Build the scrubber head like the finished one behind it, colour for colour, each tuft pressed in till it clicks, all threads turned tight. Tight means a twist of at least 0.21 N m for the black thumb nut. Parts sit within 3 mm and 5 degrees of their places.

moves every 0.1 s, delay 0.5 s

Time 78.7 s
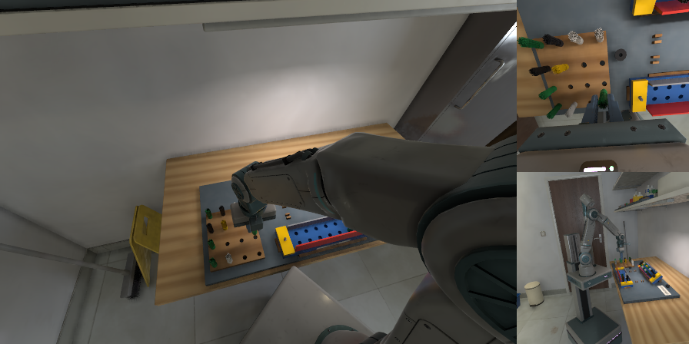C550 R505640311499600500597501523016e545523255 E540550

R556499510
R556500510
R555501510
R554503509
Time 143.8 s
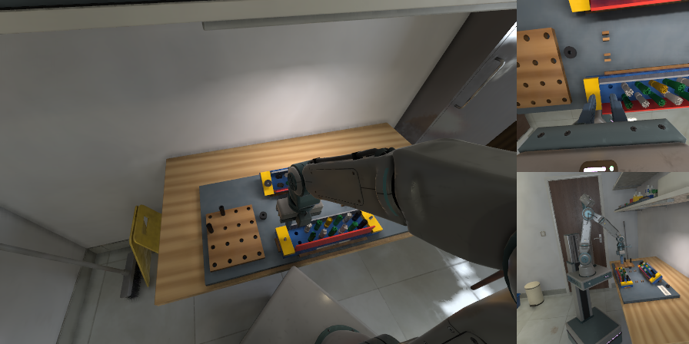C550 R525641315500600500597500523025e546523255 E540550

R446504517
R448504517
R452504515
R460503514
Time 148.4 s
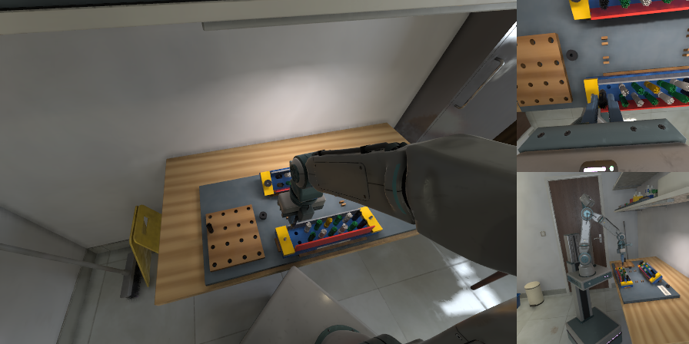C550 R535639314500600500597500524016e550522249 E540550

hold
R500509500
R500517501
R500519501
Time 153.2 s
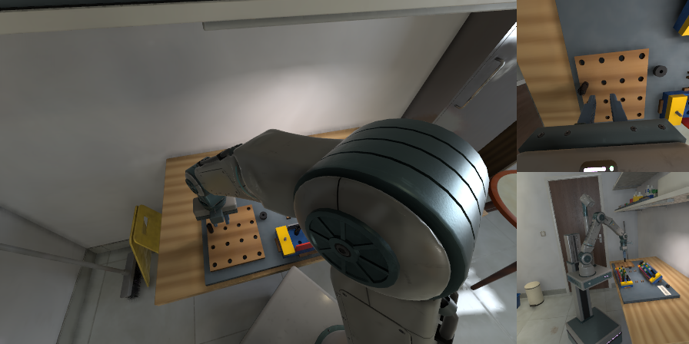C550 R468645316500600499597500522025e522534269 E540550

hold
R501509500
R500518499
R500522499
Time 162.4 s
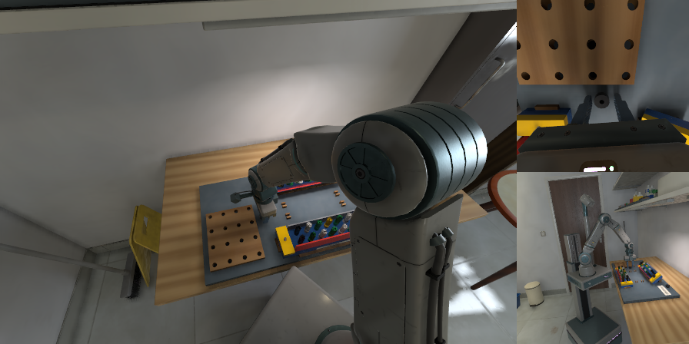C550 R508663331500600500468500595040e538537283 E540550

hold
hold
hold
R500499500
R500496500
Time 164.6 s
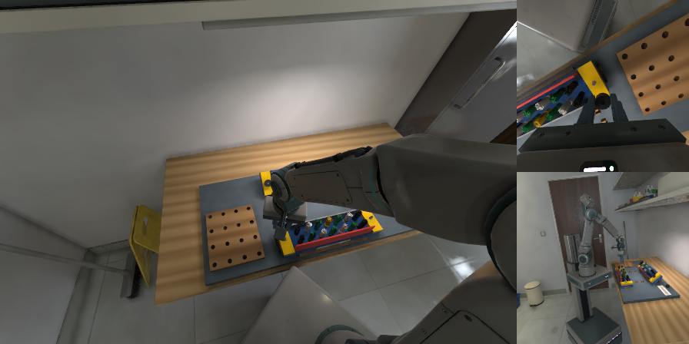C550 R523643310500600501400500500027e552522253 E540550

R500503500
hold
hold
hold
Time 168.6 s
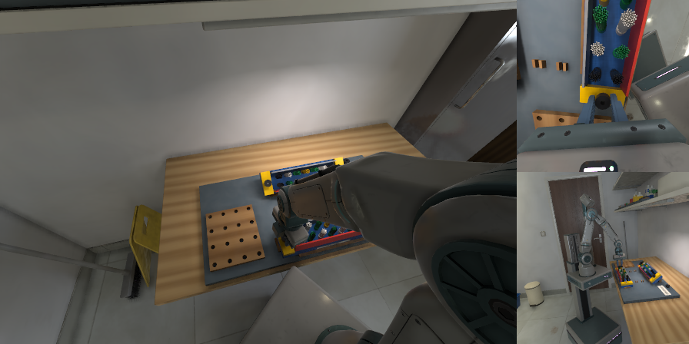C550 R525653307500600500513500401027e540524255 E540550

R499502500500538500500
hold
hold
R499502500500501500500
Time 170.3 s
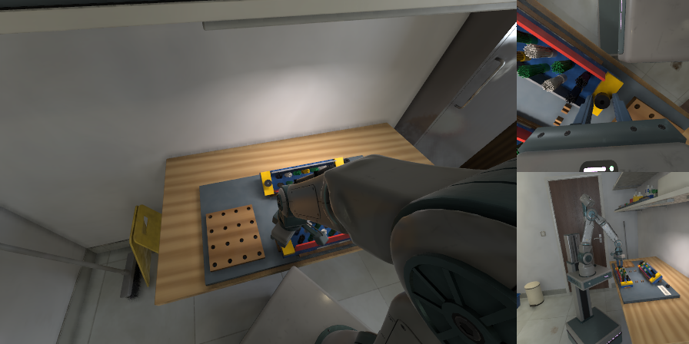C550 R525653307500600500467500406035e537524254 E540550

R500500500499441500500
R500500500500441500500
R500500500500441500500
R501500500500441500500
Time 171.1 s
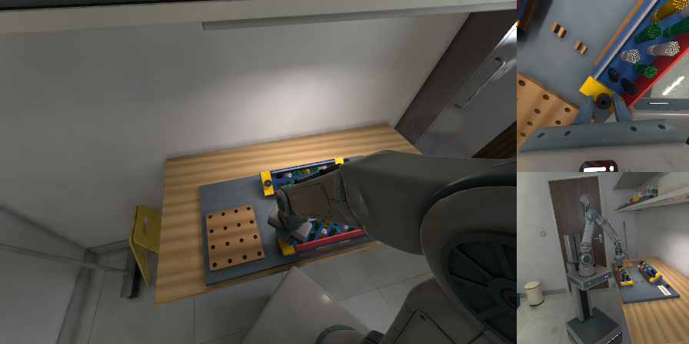C550 R525653307500600500593500463035e542524257 E540550

R501500500500441500500e502500500
R500500499500441500500
R499500500500441500500
R500500500500441500500
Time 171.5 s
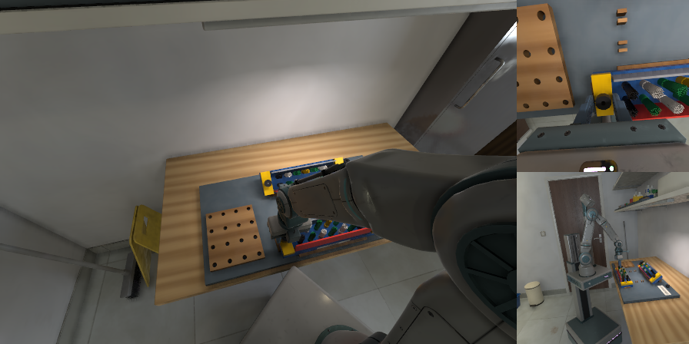C550 R525653307500600500586500551035e545524258 E540550

R501500500500441500500
R501500500500441500500
R500500500500441500500
R500500500500441500500
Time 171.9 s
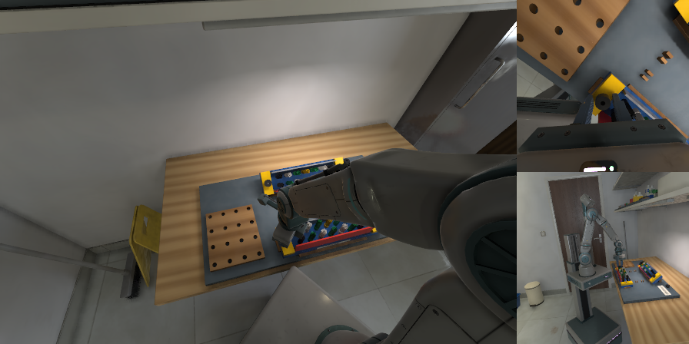C550 R525653307500600500532500595035e546524258 E540550

R500500500500441500500
R500500500500441500500
R500500500500441500500
R500500500500442500500
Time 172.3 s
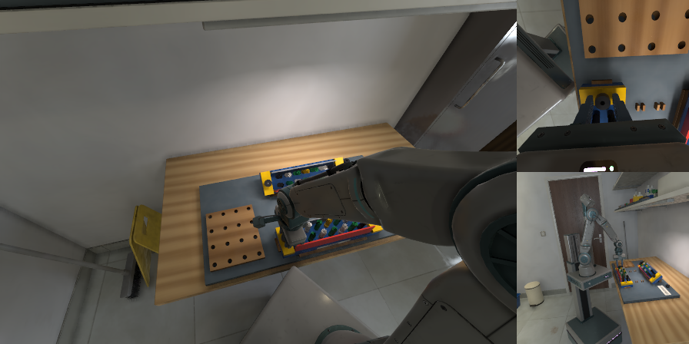C550 R525653307500600500453500588035e548524259 E540550

R500500500500450500500
R500500500500461500500
R500500500500477500500
hold
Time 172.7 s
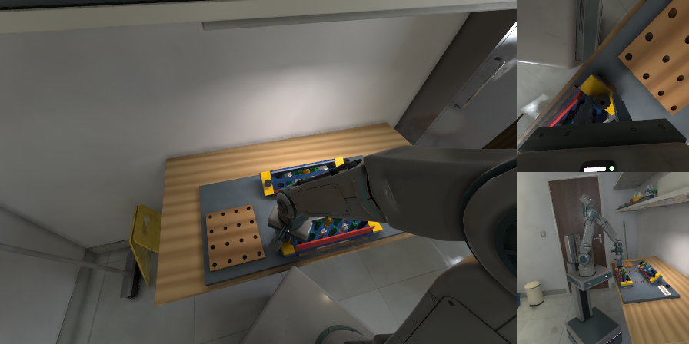C550 R525653307500600500404500527035e551524260 E540550

hold
R500500499500500500465
hold
hold
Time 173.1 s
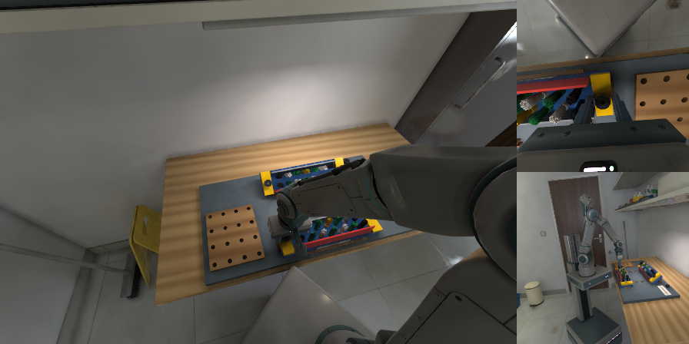C550 R525653307500600500404500470035e553525261 E540550

R500500500
hold
hold
R500500500500523500500e493499497
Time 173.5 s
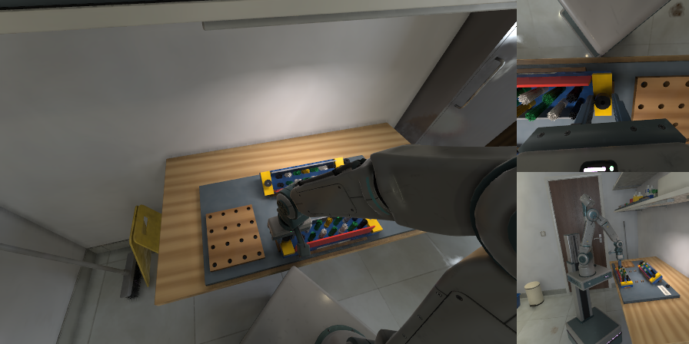C550 R525653307500600500405500470025e553525261 E540550

R500500500500546500500
R500500500500559500500
R500500500500560500500
R500500500500560500500
R500499500500560500500
R500499500500560500500
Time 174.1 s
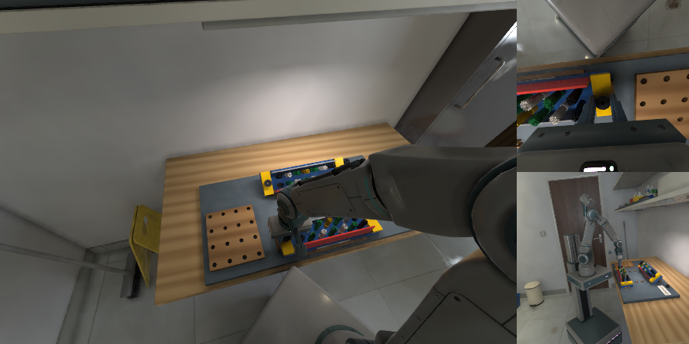C550 R525653307500600500400500499025e551524260 E540550

R499499500500560500500
R499499500500560500500
R499499500500560500500
R499499500500560500500
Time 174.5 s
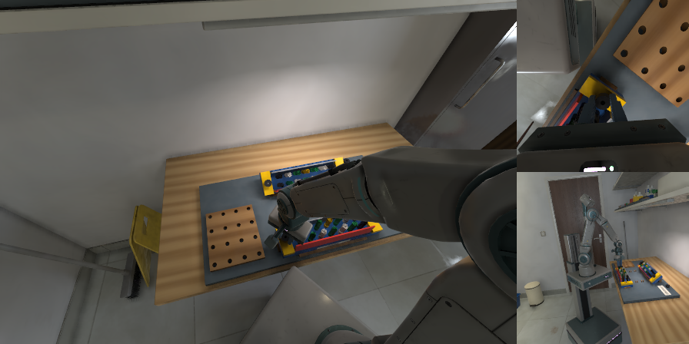C550 R525653307500600500439500579025e549524259 E540550

R499499500500560500500
R499499500500559500500
R499499501500559500500
R499499501500560500500e491500497
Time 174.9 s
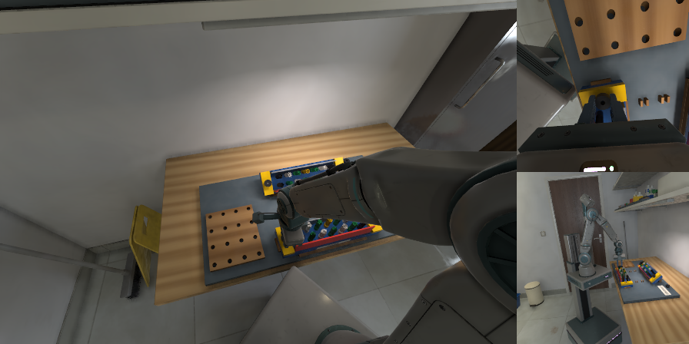C550 R525654307500600500517500599025e547524259 E540550

R499499501500560500500
R499499501500560500500
R499499501500560500500
R499499501500560500500
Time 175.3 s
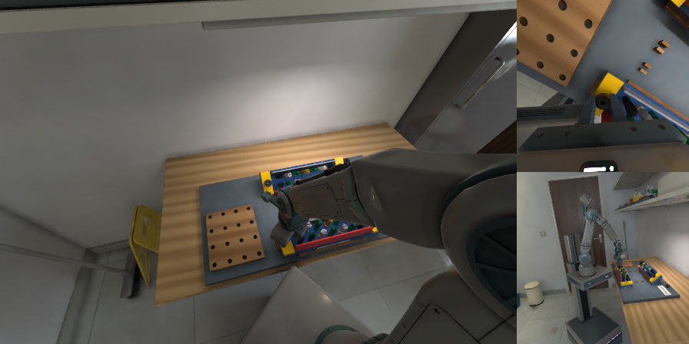C550 R525654307500600500583500555025e545524258 E540550

R499499501500560500500
R500499501500560500500
R500499501500560500500
R500499500500560500500
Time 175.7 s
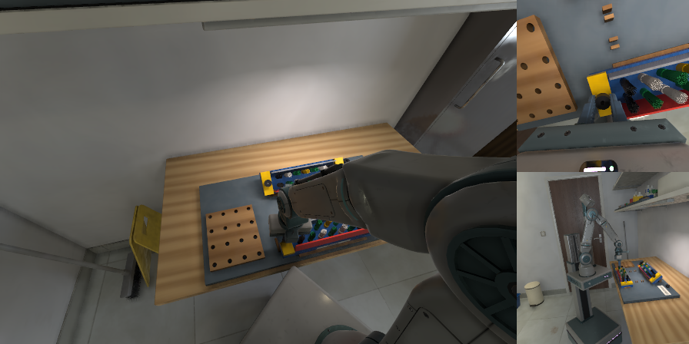C550 R525654307500600500599500486025e542524257 E540550

R500499500500560500500
R500499500500559500500
R500499500500560500500e490501496
R499499500500560500500
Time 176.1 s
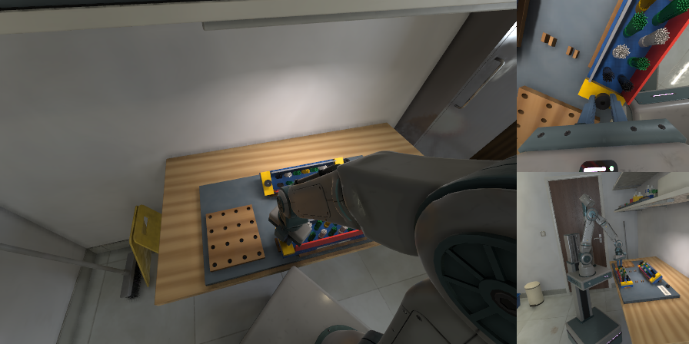C550 R525654307500600500548500412025e540524256 E540550

R499499500500560500500
R499499500500559500500
R499499500500556500510
R499499500500537500500
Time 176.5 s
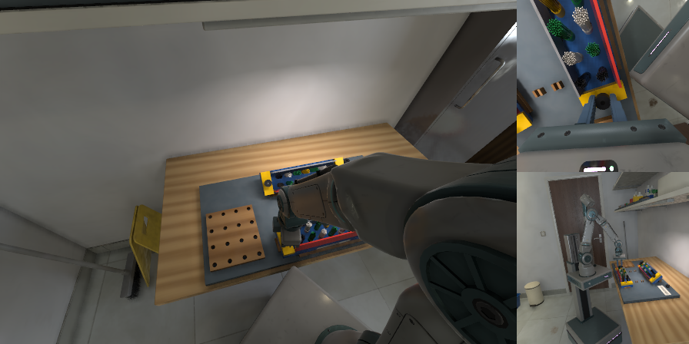C550 R525654307500600500479500402025e538524255 E540550

R500500499500516500500
hold
R501500500500496500500
R500500500500478500500
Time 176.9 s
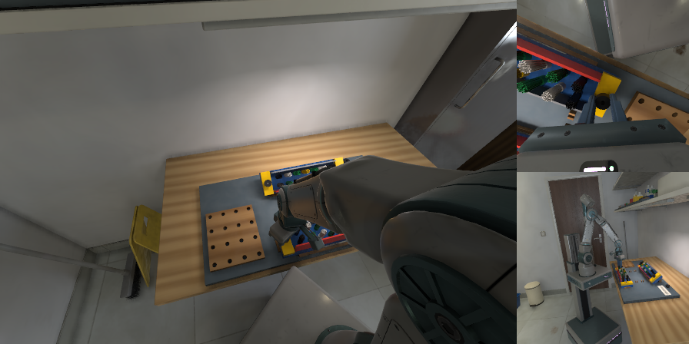C550 R525654307500600500415500448035e534525254 E540550

R500500500500458500500
R500500500500445500500
R501499500500442500500
R501499500500443500500
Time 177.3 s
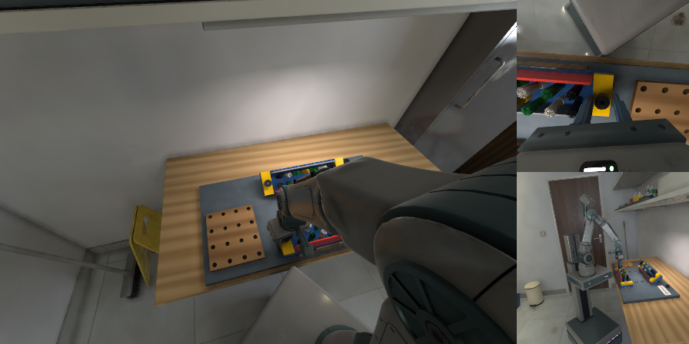C550 R525654307500600500410500457035e534525254 E540550

R500500500500443500500
R500500500500443500500
R500500500500443500500
R501500500499443500500
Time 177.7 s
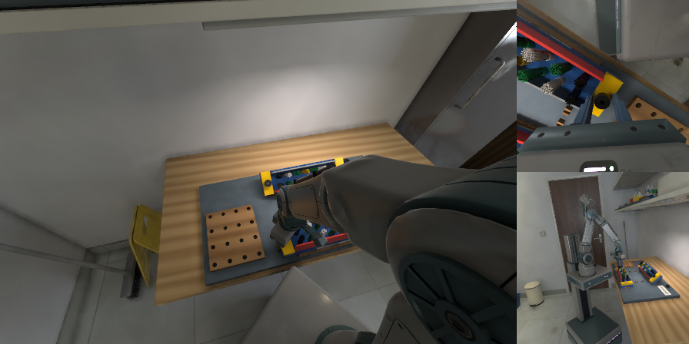C550 R525654307500600500462500408035e537525255 E540550

R500500500499443500500
R500500500500443500500
R500500500500443500500
R501500499500443500500
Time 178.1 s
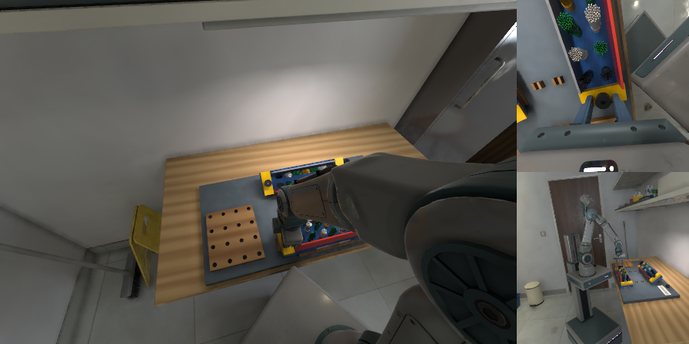C550 R525654307500600500538500408035e540524256 E540550

R500500500500443500500
R500500500500443500500
R500500500500443500500e502500501
R500500500500442500500
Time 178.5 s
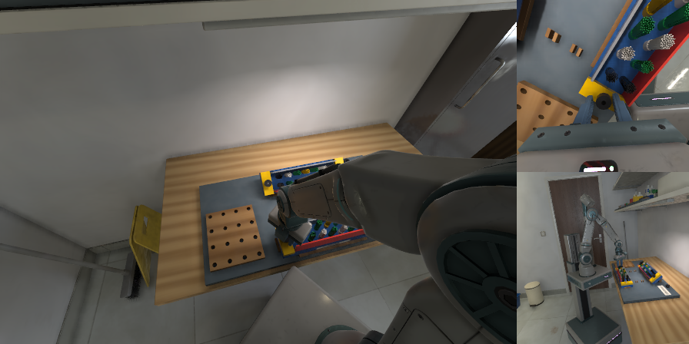C550 R525654307500600500592500462035e542524257 E540550

R500500500500442500500
R501500500500443500500
R501500500499443500500
R500500500500443500500
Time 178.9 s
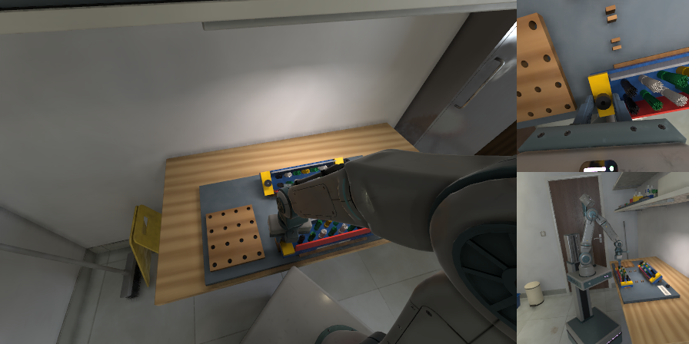C550 R525654307500600500596500529035e544524258 E540550

R500499500500443500500
R500500500500443500500
R500500500500443500500
R500500500500443500500
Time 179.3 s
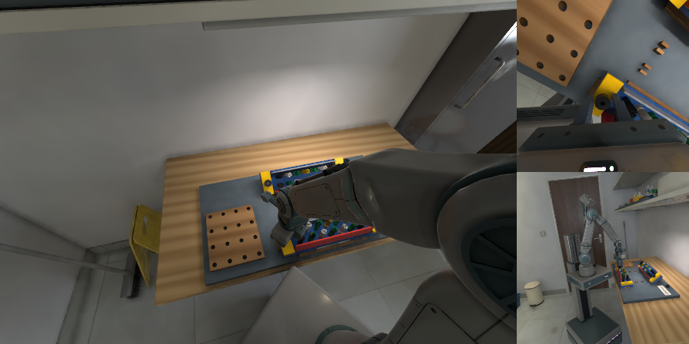C550 R525654307500600500546500589035e546524258 E540550

R500500499500443500500
R500500499500443500500
R500500500500443500500e503500501
R501500500500442500500
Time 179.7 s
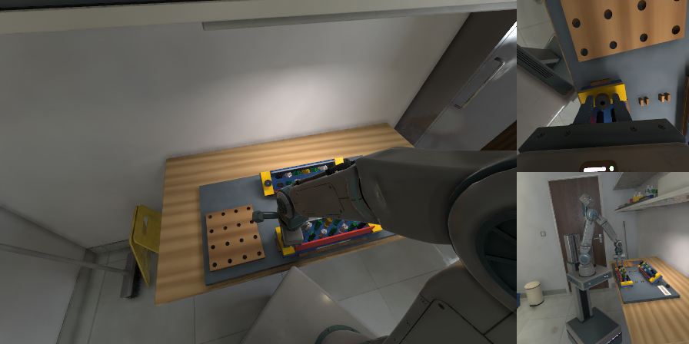C550 R525654307500600500470500595035e548524259 E540550

R500500500500444500500
R500500500500451500500
R500500500500461500500
R500500500500477500500
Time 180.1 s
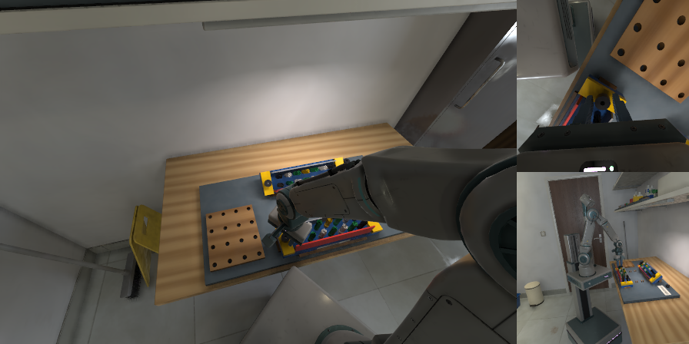C550 R525654307500600500407500537035e550524260 E540550

hold
hold
R500500500500500500465
hold
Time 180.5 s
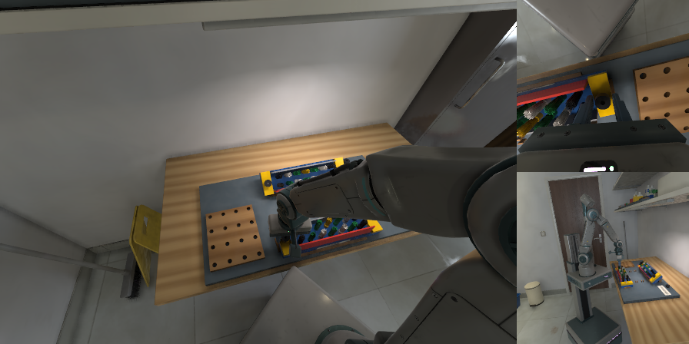C550 R525654307500600500403500475035e552525261 E540550

hold
hold
hold
hold
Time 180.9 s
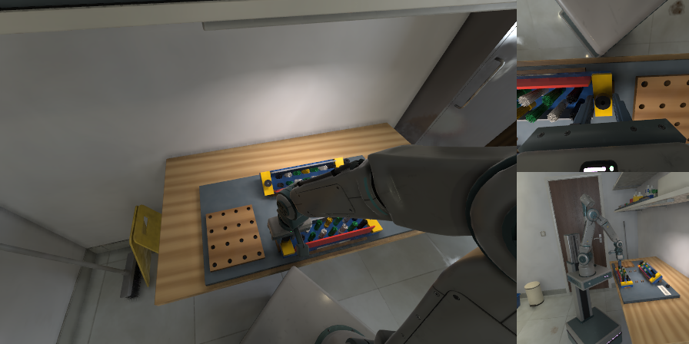C550 R525654307500600500404500472027e553525261 E540550

R500500500500523500500
R500500500500546500500
R500500500500559500500
R500500500500560500500
R500500500500560500500
R500499500500560500500
R500499500500560500500
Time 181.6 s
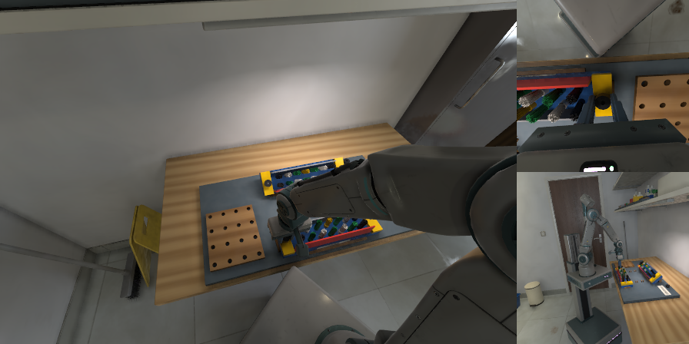C550 R525654307500600500400500501027e552525261 E540550

R499499500501560500500
R499499500501560500500
R499499500500560500500
R499499500500560500500e491500496
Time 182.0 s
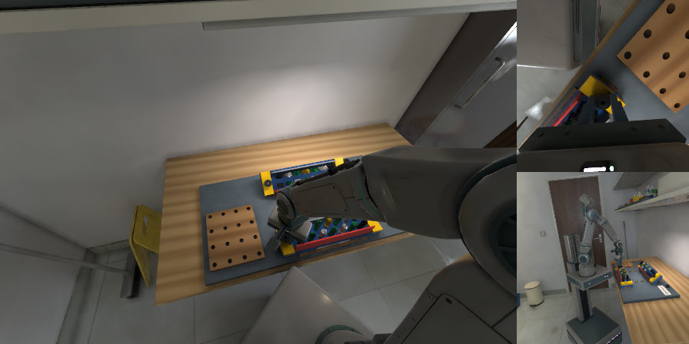C550 R525654307500600500425500567027e549524260 E540550

R499499500501560500500
R499499500501560500500
R499499501500560500500
R499499501500560500500
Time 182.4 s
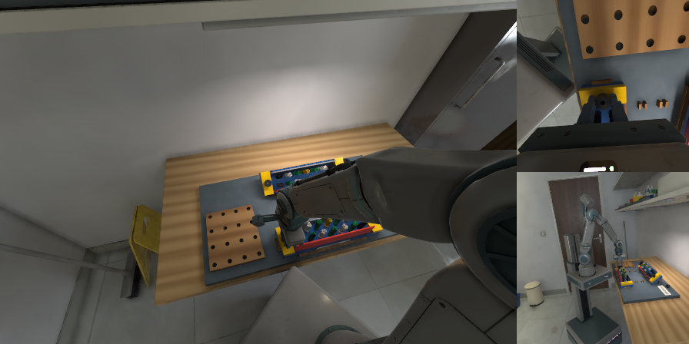C550 R525654307500600500498500600027e547524259 E540550

R499499501500560500500
R499499501500560500500
R499499501500560499500
R499499501500560499500
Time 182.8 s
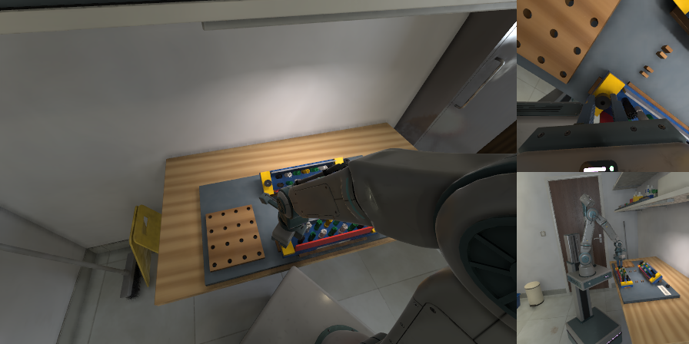C550 R525654307500600500579500561027e544524258 E540550

R500499501500560499500
R500499501500560500500
R500499501500560500500e491500496
R500499500500560499500
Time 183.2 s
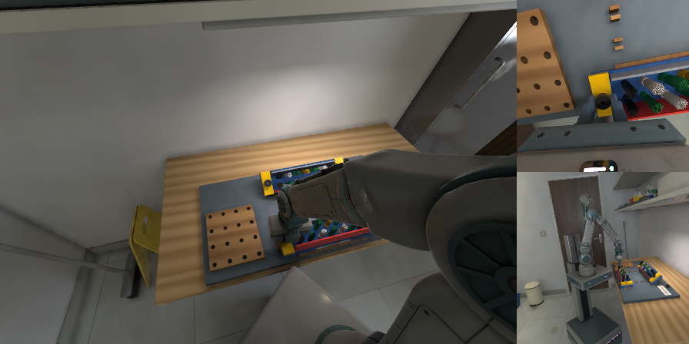C550 R525654307500600500599500483027e542524257 E540550

R500499500500560499500
R500499500500560500500
R500499500500560500500
R499499500500560500500
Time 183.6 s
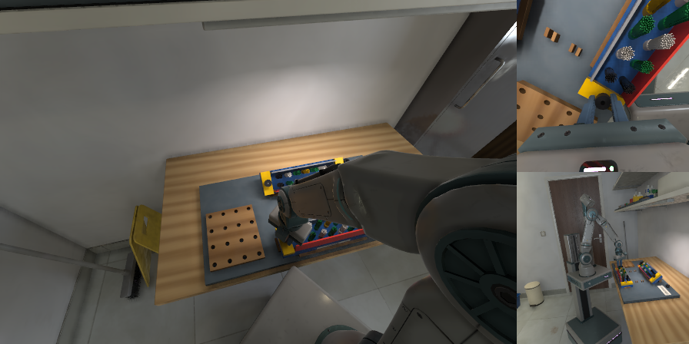C550 R525654307500600500554500416027e540524256 E540550

R499499500500560500500
R499499500500560500500
R499499500500557500510
R499499500500537500508
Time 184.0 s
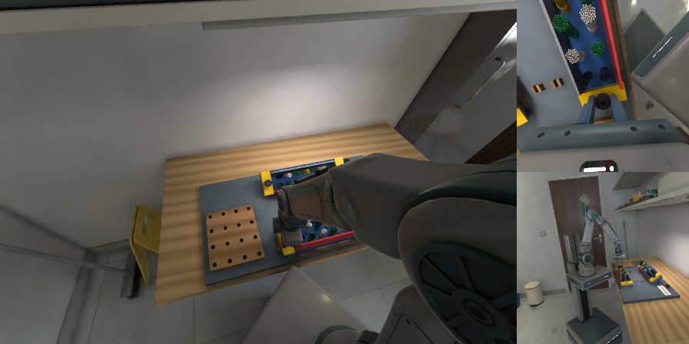C550 R525654307500600500485500401027e537525255 E540550

R499499500500516500500
hold
R501500500500496500500
R501500499500477500500
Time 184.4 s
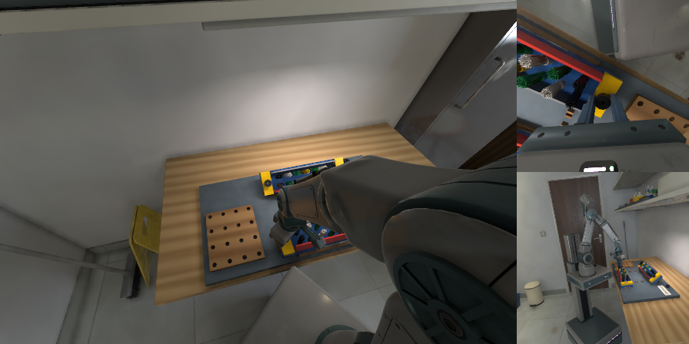C550 R525654307500600500413500451029e534525254 E540550

R501500499500457500500
R500500500500446500500
R500500500500443500500
R500500500500443500500
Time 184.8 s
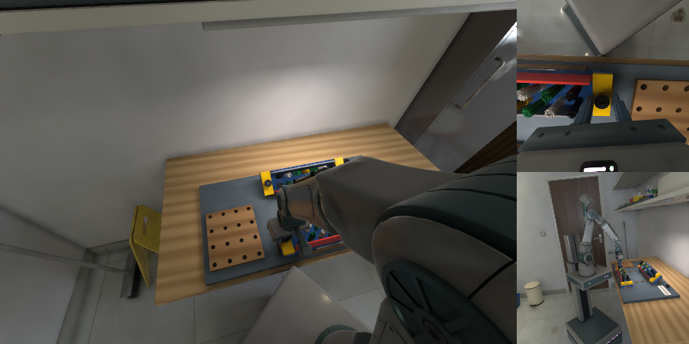C550 R524654307500600500407500464035e534525254 E540550

R501500500500442500500
R500500500499442500500
R500500500499443500500
R500500500500443500500
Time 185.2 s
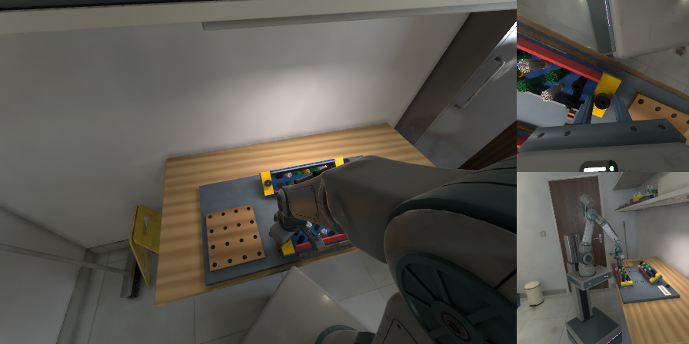C550 R525654307500600500450500414035e537525255 E540550

R500500500500443500500
R500500500500442500500e503500500
R500500500500442500500
R500500500500442500500
